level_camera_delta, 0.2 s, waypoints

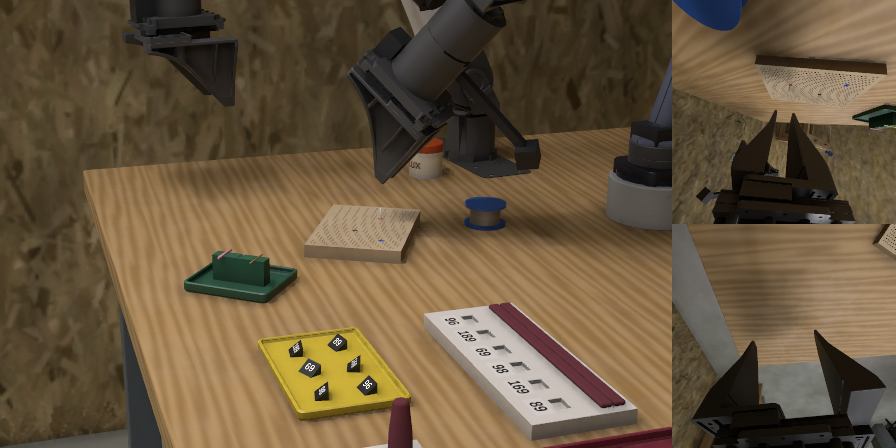R -137 258 1276, 2 100 -2, 39 -2 -92, 75. L 54 307 1106, -58 74 33, -45 4 -89, 19. Camera 373, 0 31 95, 100 0 0

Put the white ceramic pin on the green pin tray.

hold
